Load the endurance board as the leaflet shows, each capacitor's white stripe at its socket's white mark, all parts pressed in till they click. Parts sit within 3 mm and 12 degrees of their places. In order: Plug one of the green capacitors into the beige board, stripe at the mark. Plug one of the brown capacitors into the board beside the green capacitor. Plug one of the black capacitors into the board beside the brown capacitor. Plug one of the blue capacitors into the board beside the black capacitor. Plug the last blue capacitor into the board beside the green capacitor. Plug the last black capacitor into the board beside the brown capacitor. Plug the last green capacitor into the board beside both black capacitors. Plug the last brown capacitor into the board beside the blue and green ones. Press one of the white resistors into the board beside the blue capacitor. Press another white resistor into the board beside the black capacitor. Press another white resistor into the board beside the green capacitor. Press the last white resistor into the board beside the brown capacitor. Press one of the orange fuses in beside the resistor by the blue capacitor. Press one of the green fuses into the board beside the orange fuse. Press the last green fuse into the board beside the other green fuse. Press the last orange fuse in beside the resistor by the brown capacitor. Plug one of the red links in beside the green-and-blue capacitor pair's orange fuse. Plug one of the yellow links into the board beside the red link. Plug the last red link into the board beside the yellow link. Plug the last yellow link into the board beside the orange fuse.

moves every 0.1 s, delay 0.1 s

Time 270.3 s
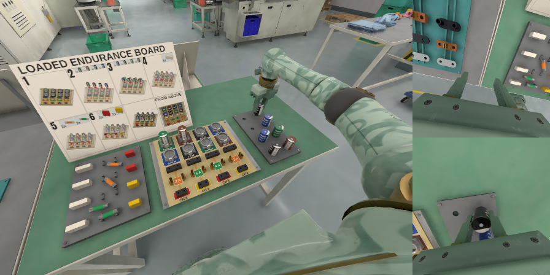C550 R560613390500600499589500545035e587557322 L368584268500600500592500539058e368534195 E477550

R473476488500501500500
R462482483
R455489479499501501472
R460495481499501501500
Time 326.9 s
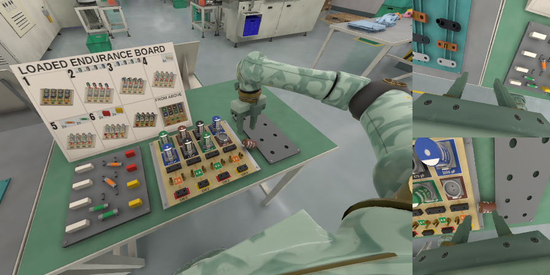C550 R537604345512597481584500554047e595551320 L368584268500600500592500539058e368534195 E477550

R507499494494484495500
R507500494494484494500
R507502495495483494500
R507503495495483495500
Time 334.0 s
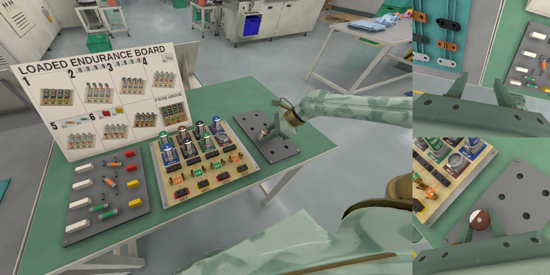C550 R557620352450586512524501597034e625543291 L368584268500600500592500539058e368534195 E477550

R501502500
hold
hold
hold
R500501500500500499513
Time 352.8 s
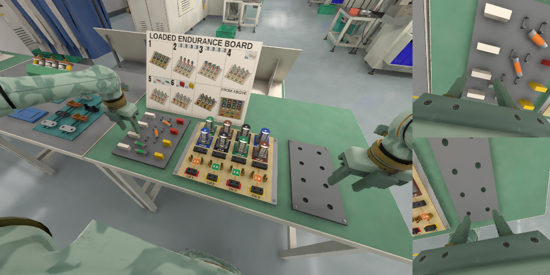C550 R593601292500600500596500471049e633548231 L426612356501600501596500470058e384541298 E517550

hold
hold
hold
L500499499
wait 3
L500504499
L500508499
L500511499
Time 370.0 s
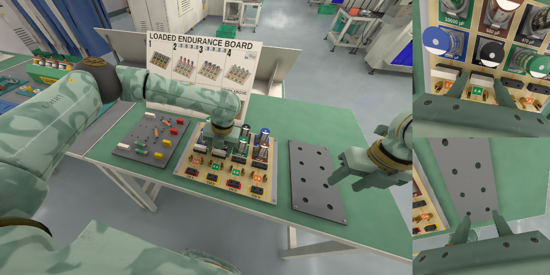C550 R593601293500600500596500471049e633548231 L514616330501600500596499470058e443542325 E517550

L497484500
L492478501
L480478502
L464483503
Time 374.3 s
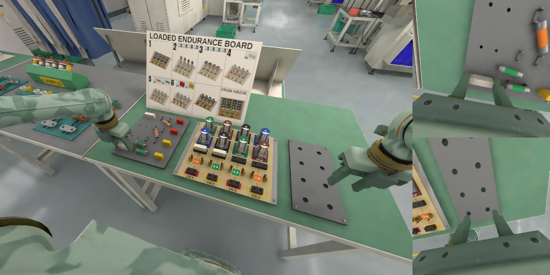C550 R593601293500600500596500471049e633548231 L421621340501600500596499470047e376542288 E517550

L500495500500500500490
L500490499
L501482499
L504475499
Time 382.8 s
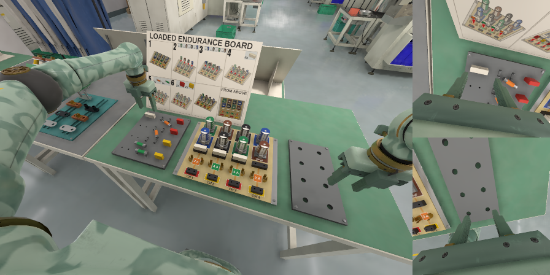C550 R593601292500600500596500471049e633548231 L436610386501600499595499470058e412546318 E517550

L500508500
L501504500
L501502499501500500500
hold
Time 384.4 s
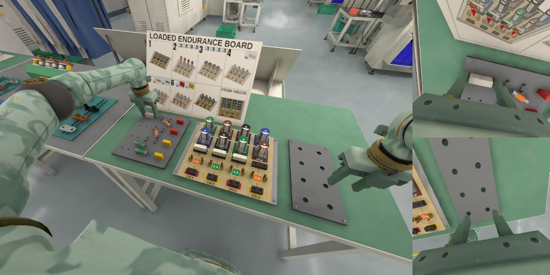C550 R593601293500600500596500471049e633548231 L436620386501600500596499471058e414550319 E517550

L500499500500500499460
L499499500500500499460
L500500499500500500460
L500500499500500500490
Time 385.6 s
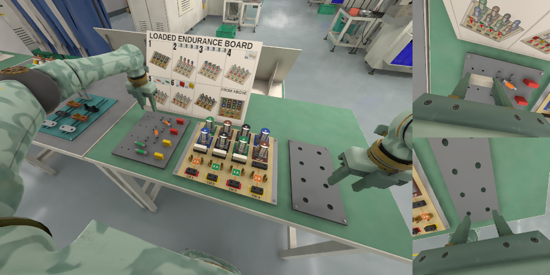C550 R593601292500600500596500471049e633548231 L441605384501600501596499471047e409542318 E517550

L541478475
L546488473
L548494472
L548498471
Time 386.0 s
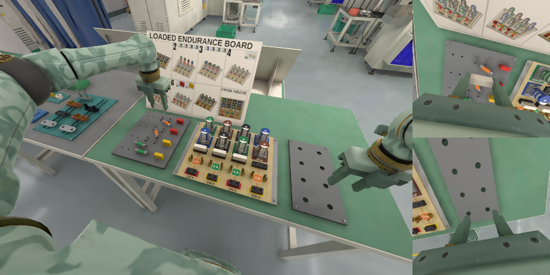C550 R593601292500600500596500471049e633548231 L459599373501600501596499471047e410538318 E517550

L548499471
L549499471
L549499471e524493509
L548500471
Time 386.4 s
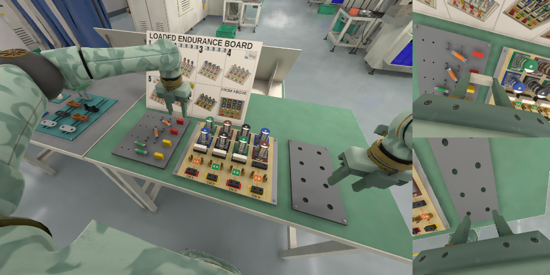C550 R593601292500600500596500471049e633548231 L480598360501600500596499471047e418536321 E517550

L547500472
L547499472
L548499471
L548499471
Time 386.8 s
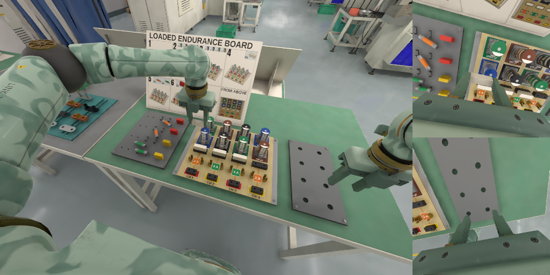C550 R593601292500600500596500471049e633548231 L500598348501600500596499471047e431534324 E517550

L547499472
L547499472
L547499472
L547500472500501500500
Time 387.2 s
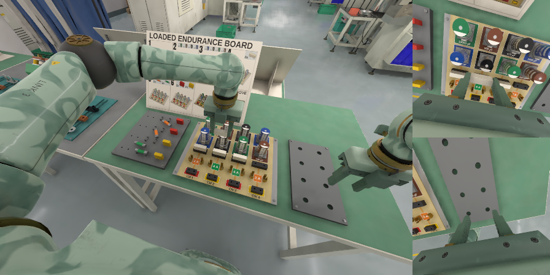C550 R593601292500600500596500471049e633548231 L520598336500600500596500471047e449533325 E517550

L547501472
L547503472
L546507472
L541515475
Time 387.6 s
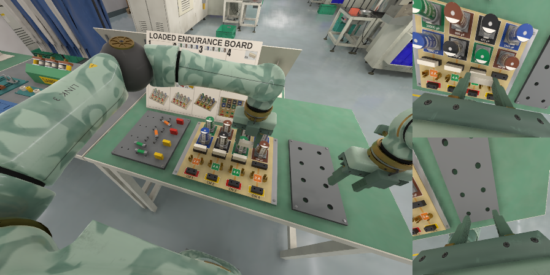C550 R593601292500600500596500471049e633548231 L540600324500600499595500470047e468534321 E517550

L534522480
L520522488
L508518495
L501511499
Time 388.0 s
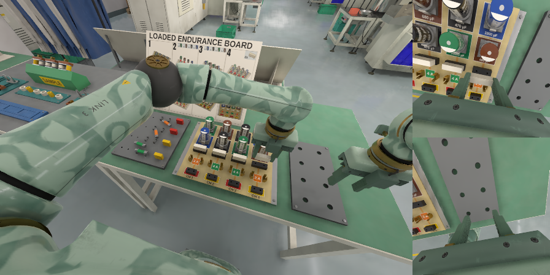C550 R593601292500600500596500471049e633548231 L550609318500600499595500470047e478540317 E517550

L499506500
L499502500
L499501500
hold
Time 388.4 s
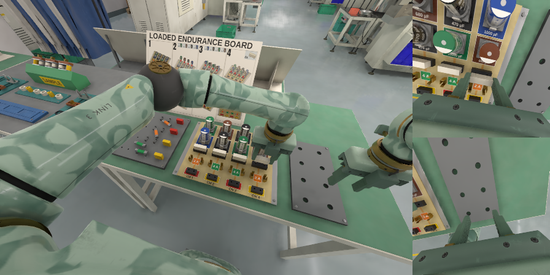C550 R593601292500600500596500471049e633548231 L549611318500600499595500470047e478541317 E517550

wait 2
L500501499
L500502498
L500503498
L500504499
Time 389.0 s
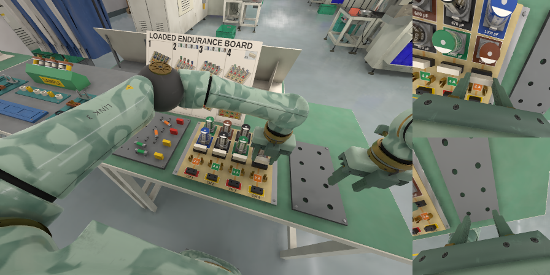C550 R593601292500600500596500471049e633548231 L550611318500600499595500470047e478541317 E517550

L500506500
L500507500
L499508499
L499510499
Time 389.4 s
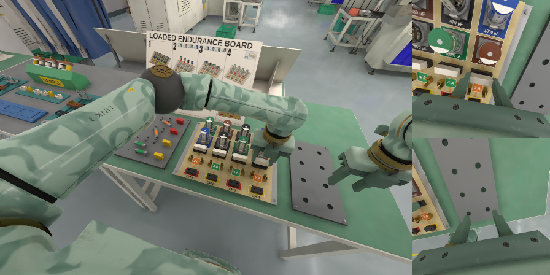C550 R593601292500600500596500471049e633548231 L550614318500600499595499470047e479543317 E517550

L499511499500500501500
L499512499
L499510499
hold
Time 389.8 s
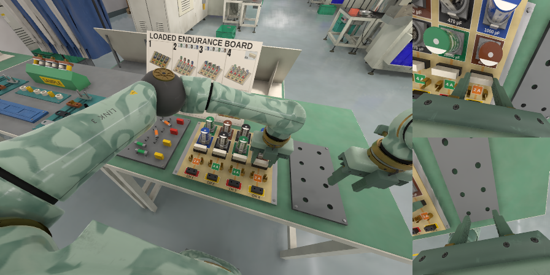C550 R593601293500600500596500471049e633548231 L550615318500600500595500470047e479544317 E517550

L499504499
L499501499
L499499499
L499498499
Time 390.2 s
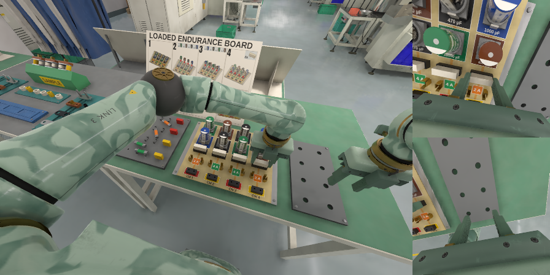C550 R593601292500600500596500471049e633548231 L550615318500600500595500470047e479544316 E517550

hold
hold
hold
L499498499500499500511
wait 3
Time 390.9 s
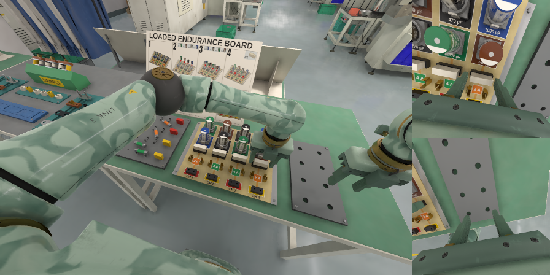C550 R593601292500600500596500471049e633548231 L550615318500600500596500471058e479543317 E517550

L500497500
L500491500500499500500
L495483502500497500500
L486477505499494500500
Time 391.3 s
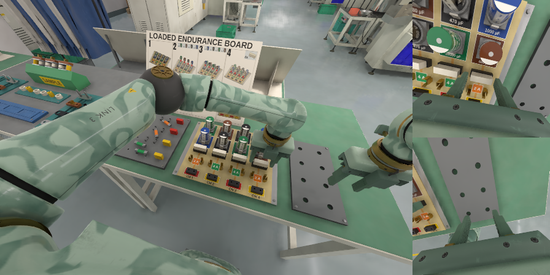C550 R593601292500600500596500471049e633548231 L549612318500600500596500472058e478541317 E517550

L473476510499493500461
L461481515500492500500
L452487518500492500500
L448493519499492500500
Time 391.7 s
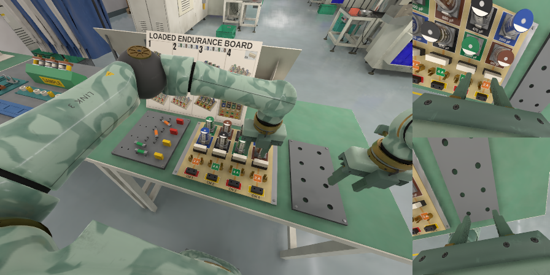C550 R593601292500600500596500471049e633548231 L537604323501600500598499482019e462534323 E517550

L447498520499493501500
L448500520499493501500
L448500520500492501500
L447500520500492500500
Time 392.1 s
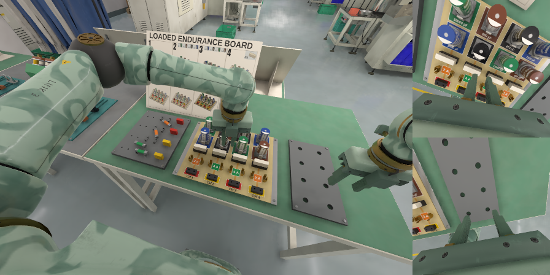C550 R593601292500600500596500471049e633548231 L515602332501600499600499493019e441532325 E517550

L447500520500493500500
L447500520499493501500
L448500520499492501500
L448501520500492500500
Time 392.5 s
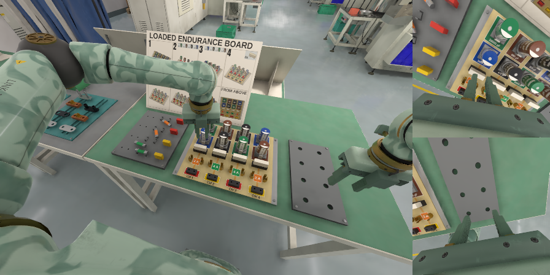C550 R593601292500600500596500471049e633548231 L493602341501600499600499504019e421532322 E517550

L448501519500493500500
L448501519500493501500
L448502520500492501500
L449505520500492500500
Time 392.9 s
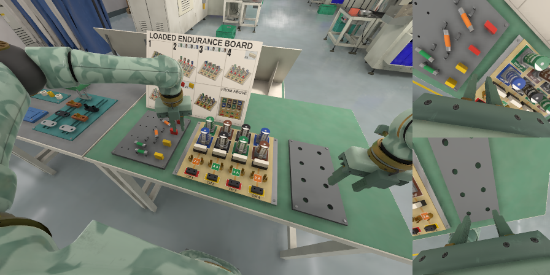C550 R593601292500600500596500471049e633548231 L471603349502600499599499515019e405534316 E517550

L453512518500493500500
L458519515501493501500
L470522511501492501500
L484520506500492500500
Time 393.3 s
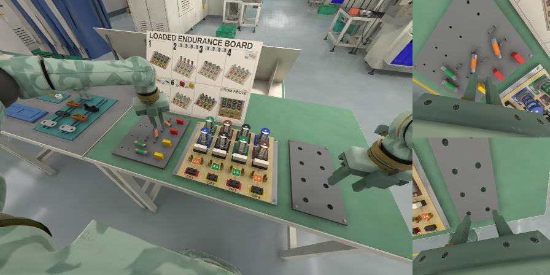C550 R593601292500600500596500471049e633548231 L452609357502600500596498526019e397538311 E517550

L495515502500494500500
L499508500
L500503499
L501501499
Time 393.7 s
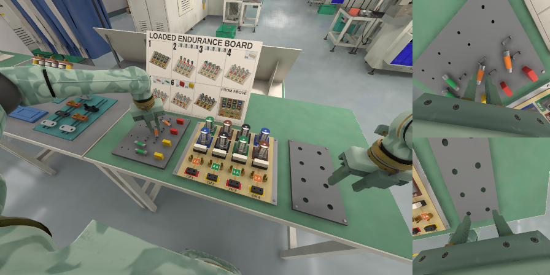C550 R593601292500600500596500471049e633548231 L449615358502600500594498533019e397540311 E517550

hold
L500500500
hold
hold
hold
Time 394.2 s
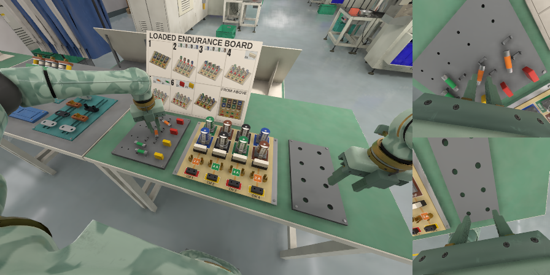C550 R593601292500600500596500471049e633548231 L450615358502600500594498533019e397540311 E517550

L498501499500500500503
L496502499500500501500
L496504499
L498506499
L500509499
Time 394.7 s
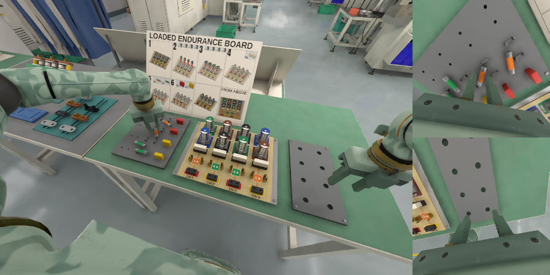C550 R593601292500600500596500471049e633548231 L448617358501600500594499533022e397541311 E517550

L500510499
L500507500
L500504500
hold
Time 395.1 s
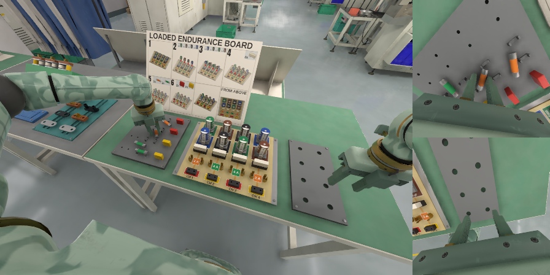C550 R593601292500600500596500471049e633548231 L448620358501600500594499533022e398542311 E517550

hold
L500499499500500500478
hold
hold
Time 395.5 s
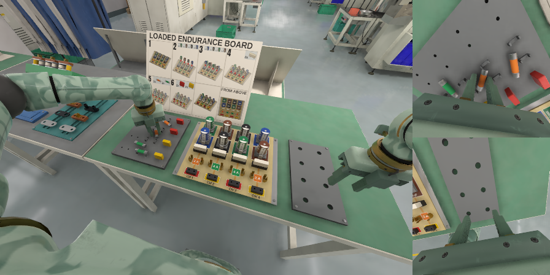C550 R593601292500600500596500471049e633548231 L449620358501600500594499533013e398542311 E517550

hold
L500499500
L500495500
L500490500500501500500
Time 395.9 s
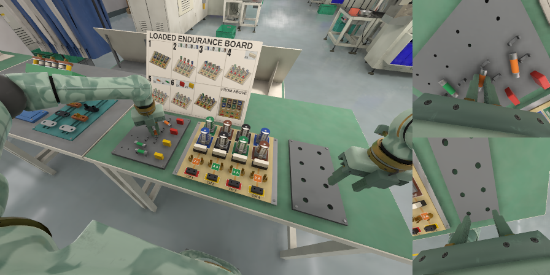C550 R593601292500600500596500471049e633548231 L449620358501600500594499533013e398542311 E517550

L500487500501505500500
L500486500501510500500
L502486498500514500500
L505487496500517500500
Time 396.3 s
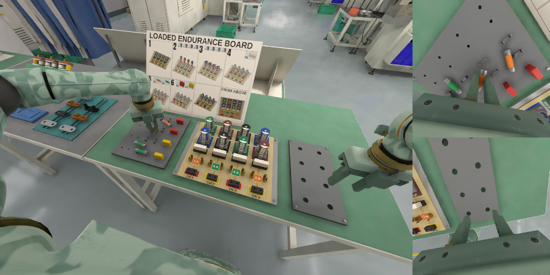C550 R593601292500600500596500471049e633548231 L449614358501600501598499520013e396540310 E517550

L508489494501519500500
L510490492501519500500
L513492489501518500500
L516493487500518500500
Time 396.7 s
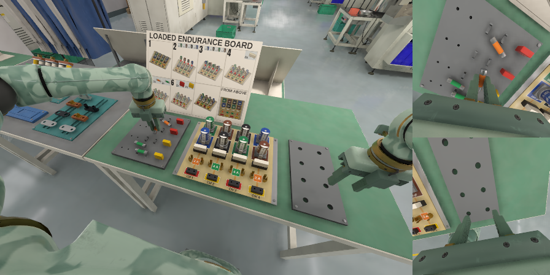C550 R593601292500600500596500471049e633548231 L453610354501600502600499492013e396539310 E517550

L517494486500519500500
L517495486501519500500
L518497486501519499500e506497504
L518498486500518499500
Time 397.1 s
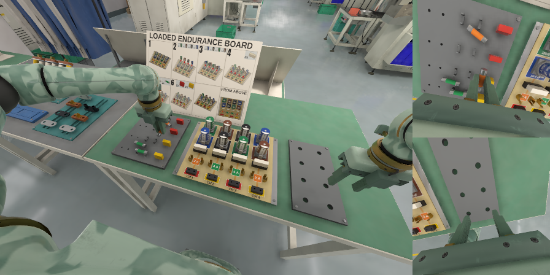C550 R593601292500600500596500471049e633548231 L460608348502600503594499465013e398538311 E517550

L518498486500519499500
L518499486500519499500
L518498486501519499500
L518498485501518499500
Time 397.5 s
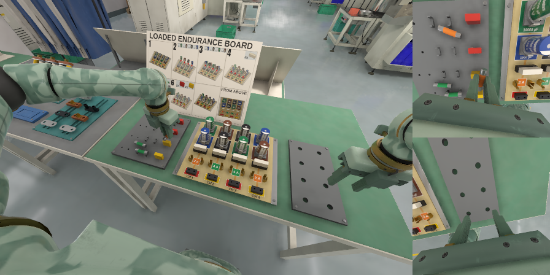C550 R593601292500600500596500471049e633548231 L468608343504600503580499440013e401539313 E517550

L517499485500518499500
L517500486500519500500
L518501486500519499500
L518500486501518499500
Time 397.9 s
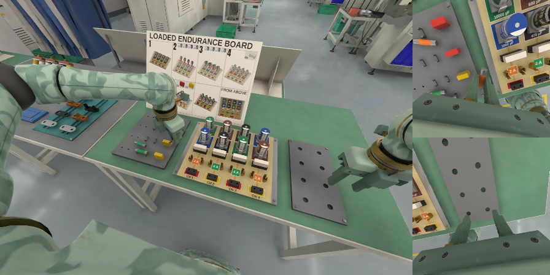C550 R593601292500600500596500471049e633548231 L476608337505600502561499420013e404540315 E517550

L518500485501518499500
L518501485500519499500
L518501486500519499500
L517502486500519499500
